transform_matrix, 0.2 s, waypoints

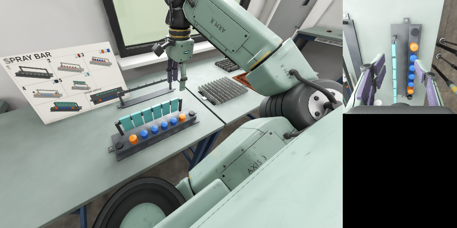R 550 -254 206, 0 0 -100, -100 1 0, 60. Base. Camera 224 -39 452, 58 -34 -74, -50 -87 0
matrix: -0.013 -1.000 0.001 0.550 -1.000 0.013 0.001 -0.254 -0.001 -0.001 -1.000 0.206; gripper: 0.060
base: 0.000 0.000 0.000

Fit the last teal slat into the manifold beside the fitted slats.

done
